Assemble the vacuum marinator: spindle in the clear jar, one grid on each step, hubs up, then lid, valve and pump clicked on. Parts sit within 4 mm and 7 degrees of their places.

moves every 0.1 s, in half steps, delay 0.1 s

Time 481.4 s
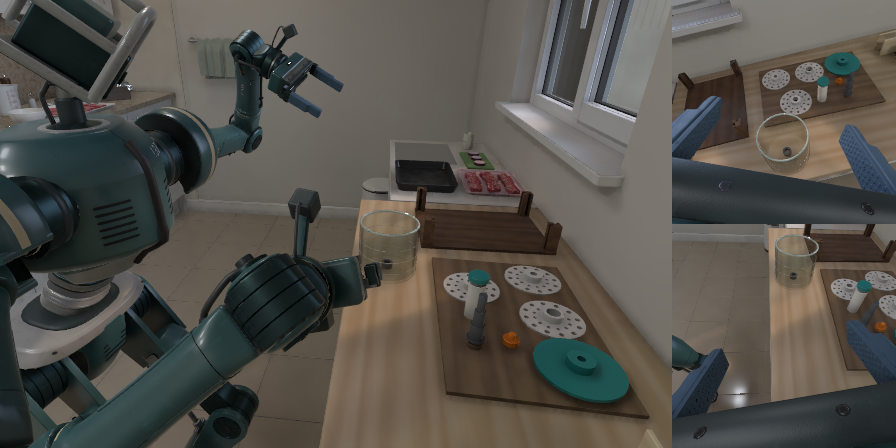C525 R499573368517546587597476494110e430592306 L497538493586547480462533414110e434569548

hold
B500500504
B500501516
B500502531
B500503546
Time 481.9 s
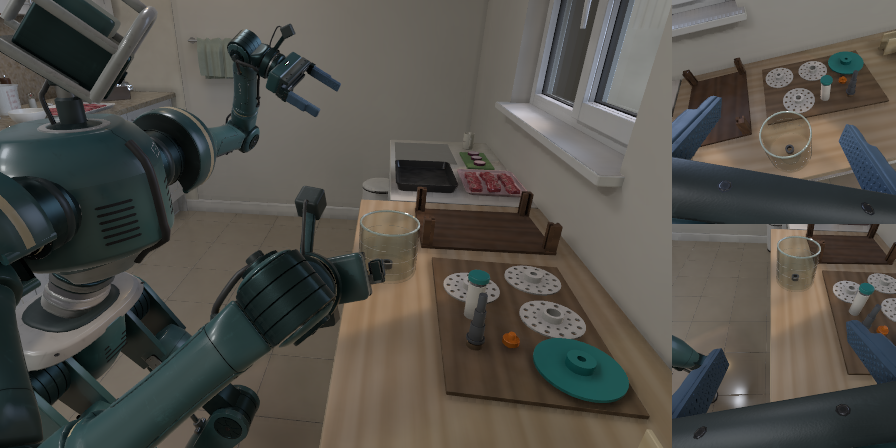C525 R501573371514546588597475497110e432592307 L495538496586547483465533413110e432569549

B500503557
B500504566
B499504571
B499504571
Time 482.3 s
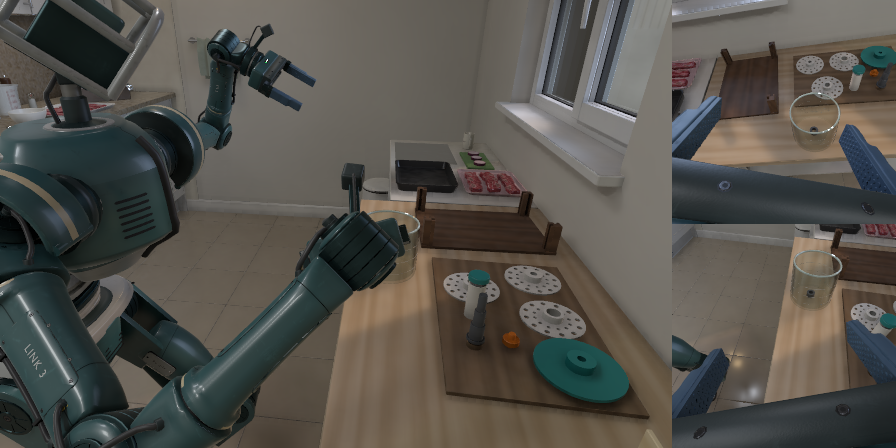C525 R508573394498546589596476515110e451592317 L480538516588547499481533408110e411569556

B499504569
B500504563
B500503553
B500502540
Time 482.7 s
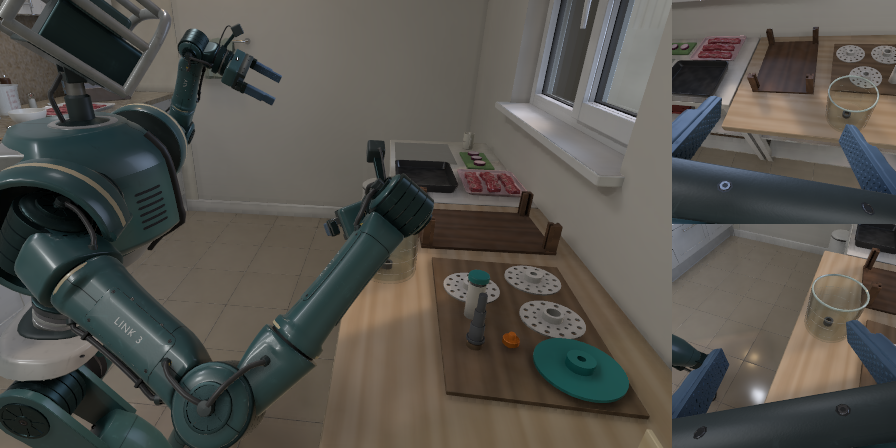C525 R511573420480546587591476534110e471592334 L459538534587547516500533406110e382569559

B500501526
hold
hold
hold
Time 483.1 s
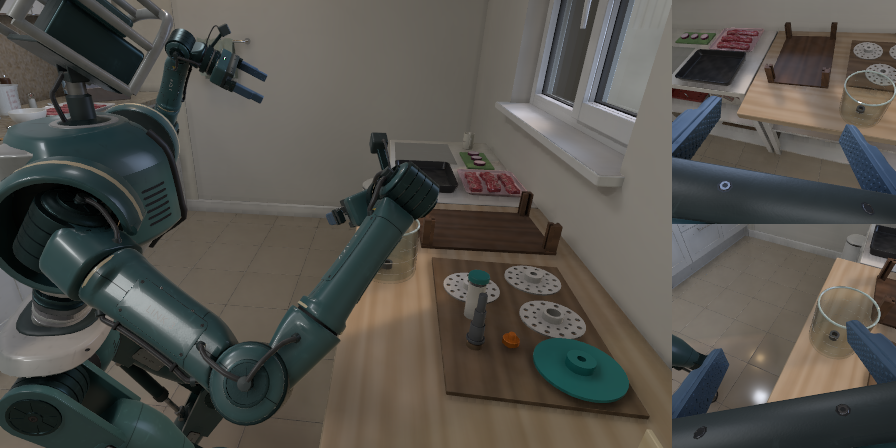C525 R511573428475546585589476539110e478592342 L452538538585547522506533406110e371569559

hold
hold
R517498499499508502500
R540498497496518505500
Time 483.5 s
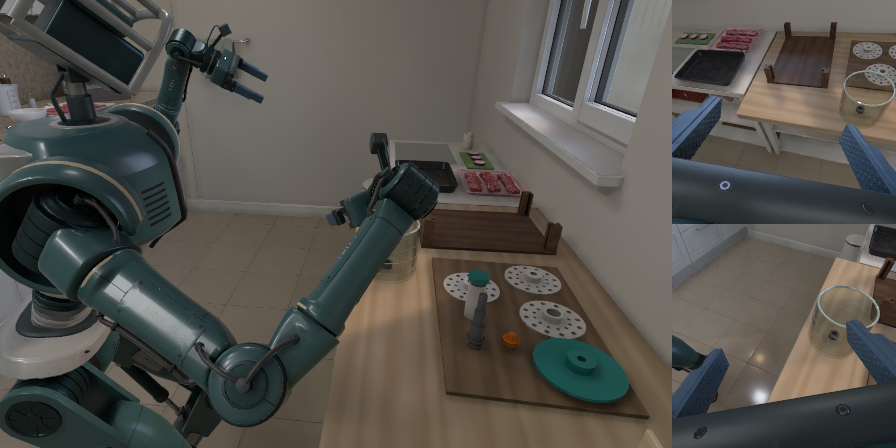C525 R512573428476546585589476539110e478592342 L452538538585547522506533406110e371569559

R558496498493526508500
R569496497493532508500
R573498495495536509500
R573500492494536510500
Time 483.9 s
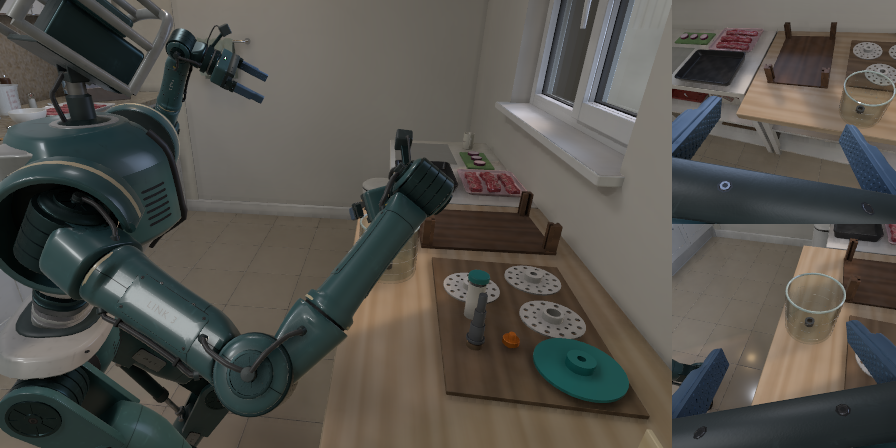C525 R525573427491549587596482520110e480588342 L452538538585547522506533406110e371569559

R570500492492536509500
R566500494492538509500
R563504494492538509500
R562506493492536509500
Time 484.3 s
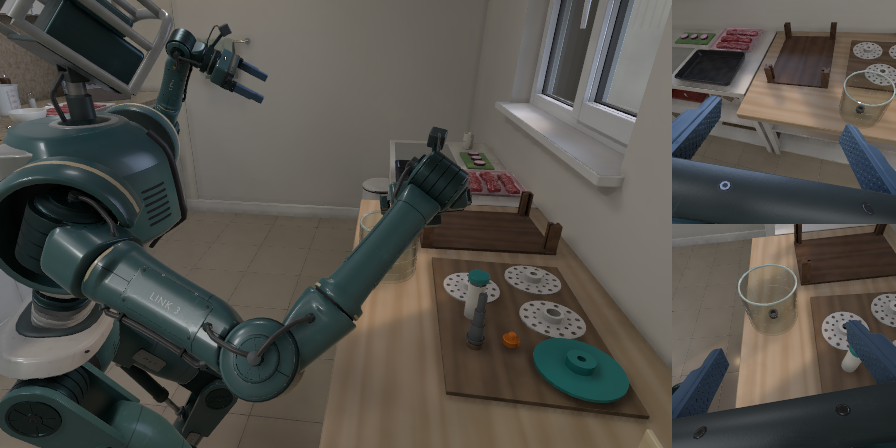C525 R540573425511554584599490494110e482584343 L452538538585547522506533406110e371569559

R559508493492536509500
R555508492492538509460
R551510494495538509460
R546512493495536509460
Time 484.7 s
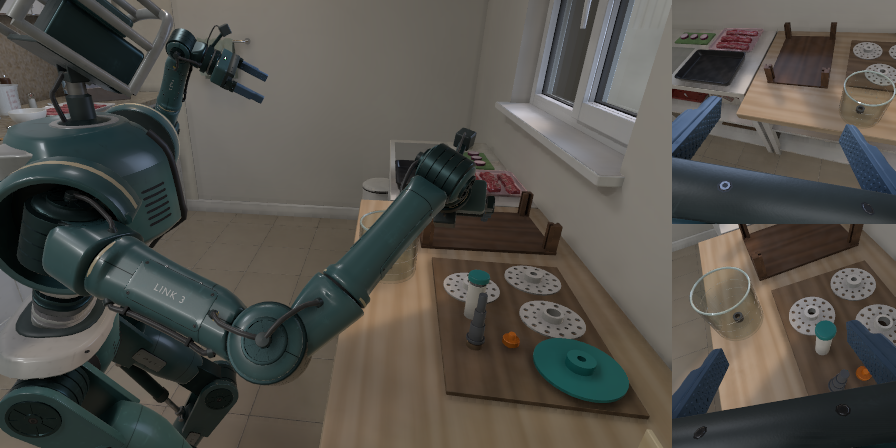C525 R552575424528560575594496467106e484580345 L452538538585547522506533406110e371569559

R542516492492536509460
R539518492492536509460
R532520494492536509463
R529522494492536509500
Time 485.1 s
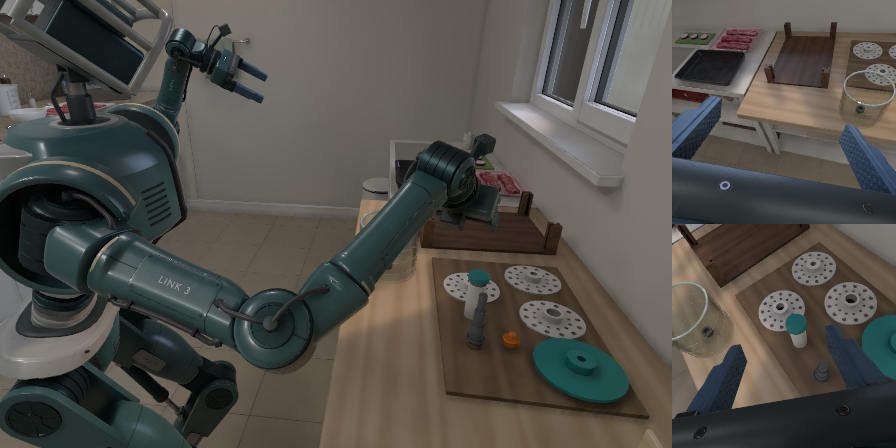C525 R561578422542566562583500444070e485578347 L452538538585547522506533406110e371569559

R526524491492538509500
R525530493492538509500
R524534494492536509500
R522540493494536510500
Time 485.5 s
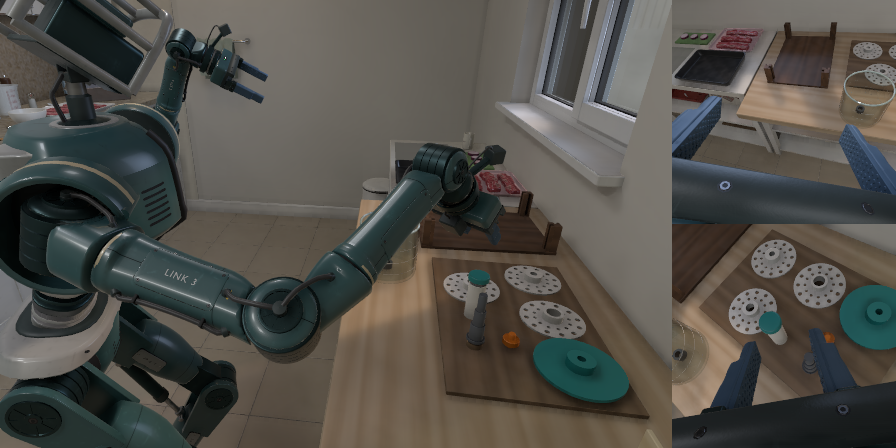C525 R567584421553572545564501423046e486576350 L452538538585547522506533406110e371569559

R521550492494536510500
R521560492492534509500
R514560493493526508500
R507554495496516505500
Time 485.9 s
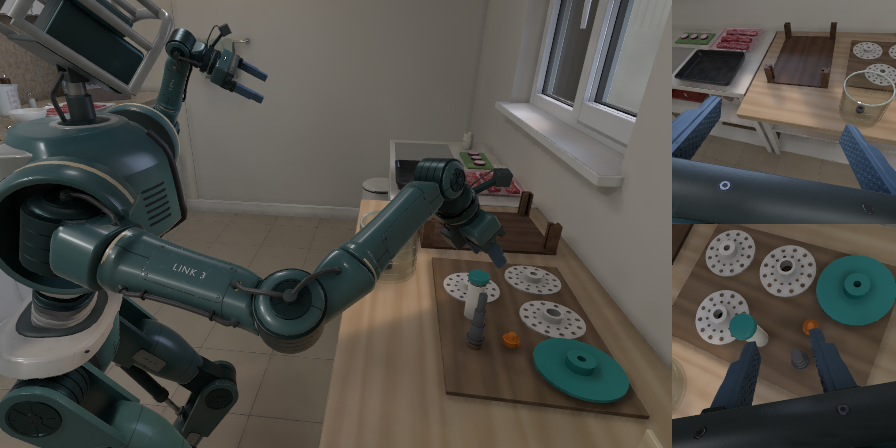C525 R571596419556578526542500409046e488577356 L452538538585547522506533406110e371569559

R501530498499508502500
R500512500
hold
hold
R503518500500500500494
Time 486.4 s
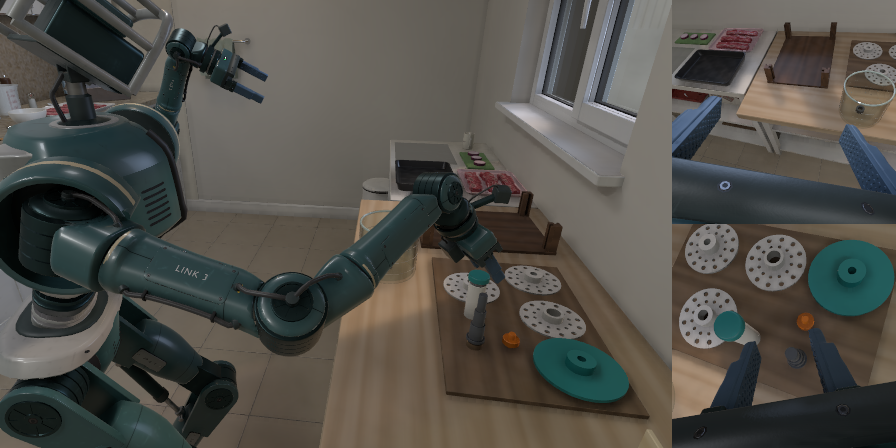C525 R571601418557579522537500407046e487579357 L452538538585547522506533406110e371569559

R504538501
R503560500e490532502
R503568500
R500562500
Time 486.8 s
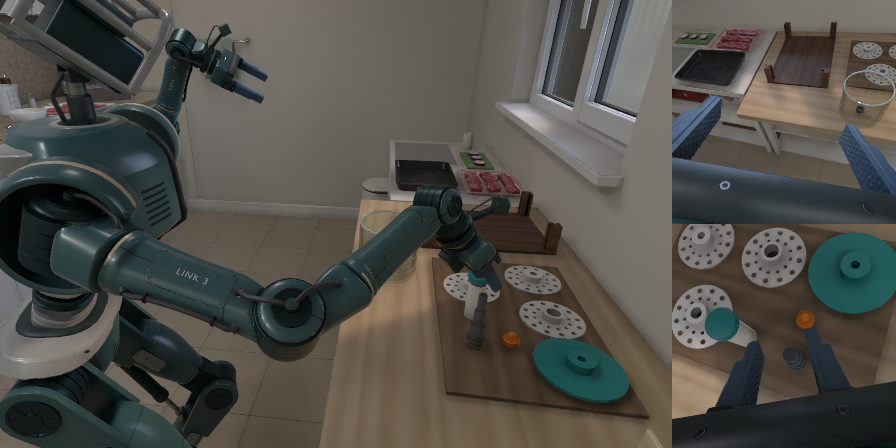C525 R572609418557579522537500407040e486583358 L452538538585547522506533406110e371569559

R500546500
R500524500
hold
hold
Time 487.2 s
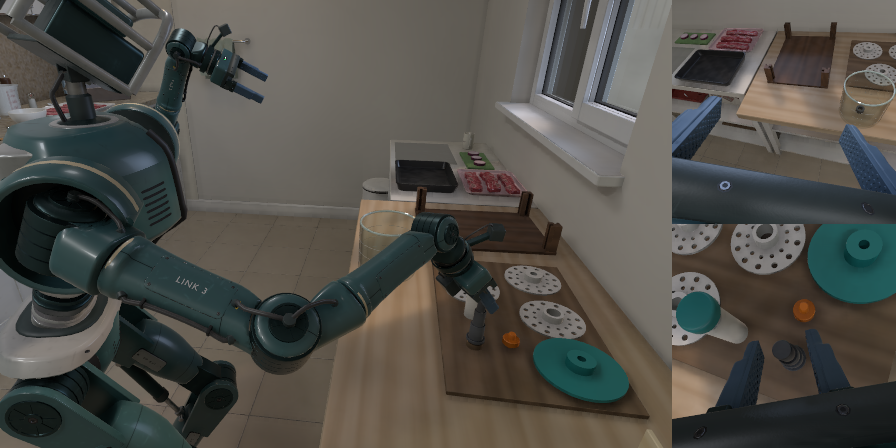C525 R572619418557579522537500407040e485587358 L452538538585547522506533406110e371569559

R500500500500500500460
hold
hold
hold
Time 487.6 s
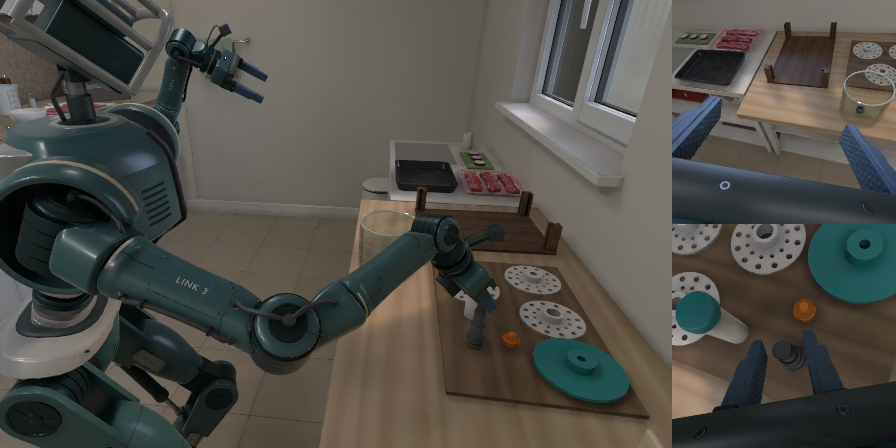C525 R572619418557579522537500407029e485587358 L452538538585547522506533406110e371569559

hold
hold
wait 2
R500496500
R500474500
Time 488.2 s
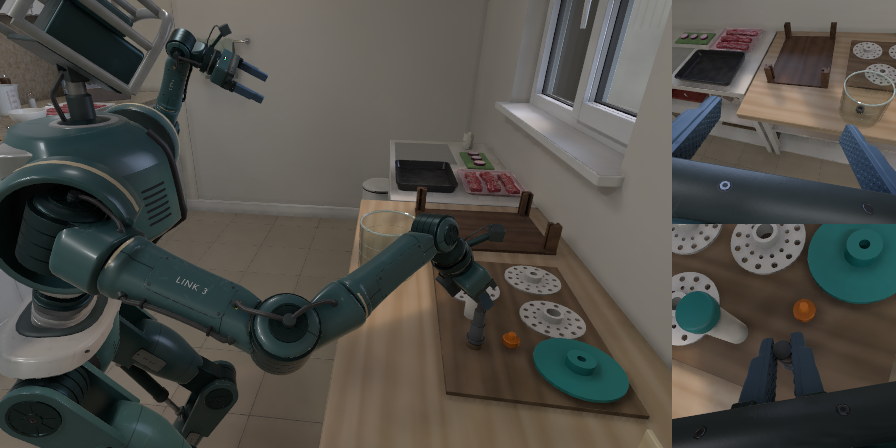C525 R572619418557579522537500407015e485587358 L452538538585547522506533406110e371569559

R497448503500498500500
R491424516500494500500
R484410534500492500500
R473410556500490500500
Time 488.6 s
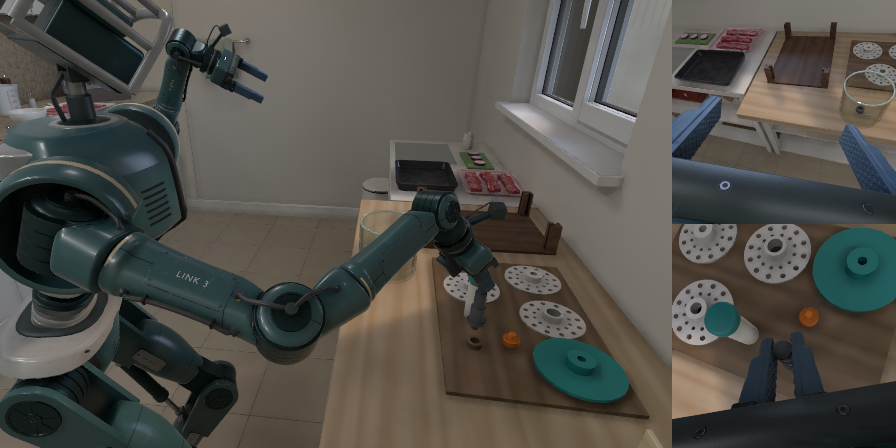C525 R571607421556579524539500408015e486583358 L452538538585547522506533406110e371569559

R465420570500490500500
R461432581500490500500
R459442586500488500500
R455448591500486500500
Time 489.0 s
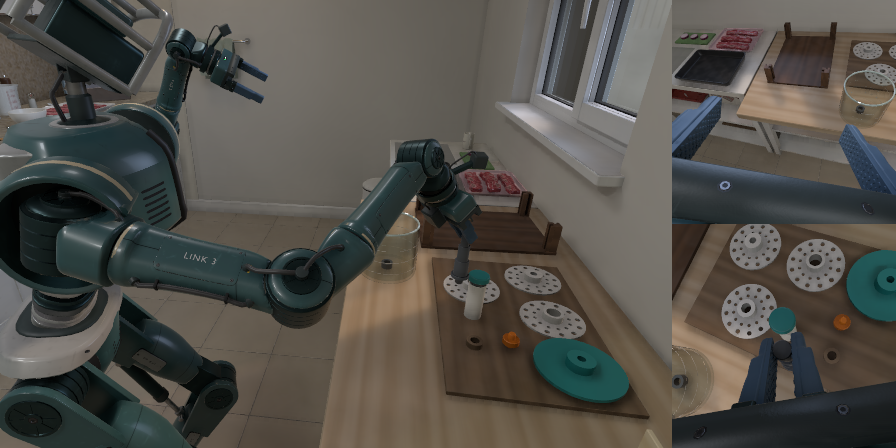C525 R564590436554579528546500411015e490575365 L452538538585547522506533406110e371569559

R454454592500488500500
R453462597500488500500
R453472597500486500500
R451480598500486500500
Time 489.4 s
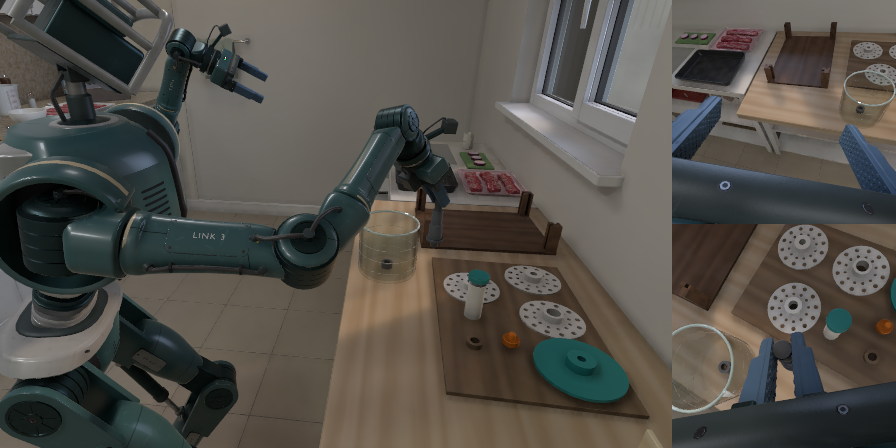C525 R554581457551579533555500416015e491569378 L452538538585547522506533406110e371569559

R450488600501486498500e489486570
R450496603501486498500e482494572
R451508601502486501500
R453526597502486501500
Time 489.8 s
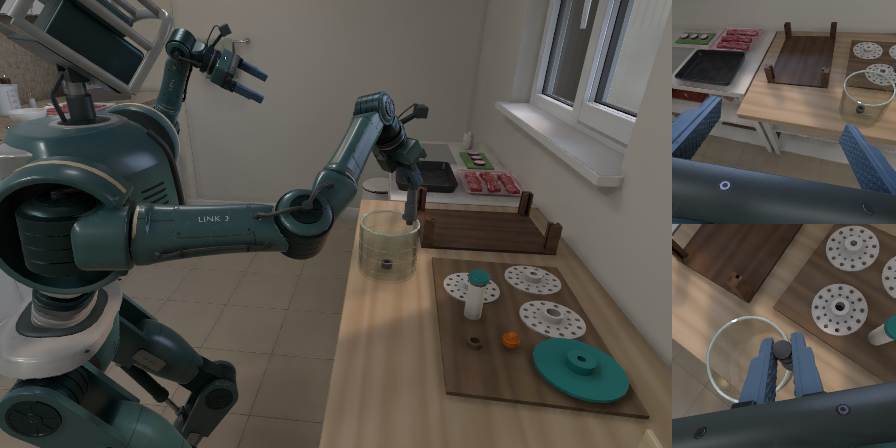C525 R543579479547579538563500423015e488566393 L452538538585547522506533406110e371569559

R457544585500486500500
R471568557501490498500
R486588528501494498500
R496598507
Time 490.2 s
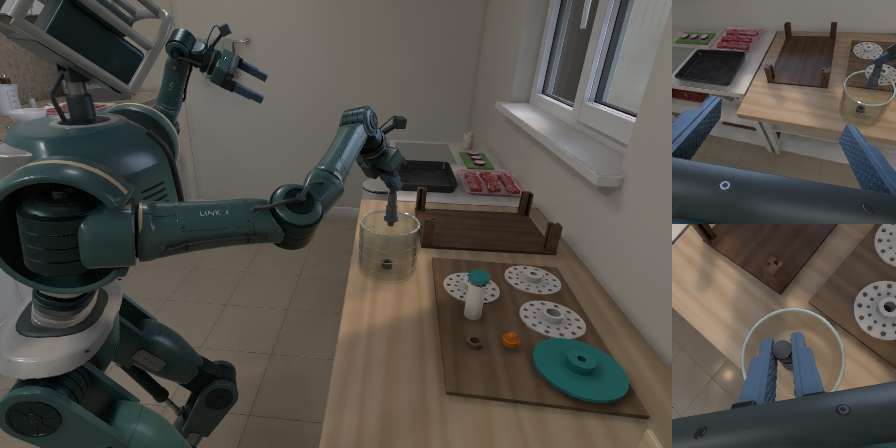C525 R536591494544579542569500428015e484568405 L452538538585547522506533406110e371569559

R499594502
R500580500
R500560500
R501532498
